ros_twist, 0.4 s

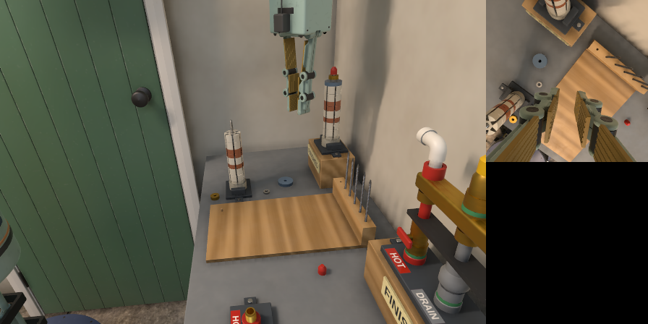R 890 169 294, -2 0 -100, 50 -86 -1, 26. Base. Camera 737 -580 534, 0 89 -46, 100 -5 -9

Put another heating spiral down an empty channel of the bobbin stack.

twist: {linear: {x: 0.200, y: -0.076, z: -0.073}, angular: {x: 0.00, y: 0.00, z: 0.00}}
gripper: {position: 0.026}
cmd_vel: {linear: {x: 0.000, y: 0.000}, angular: {z: 0.000}}
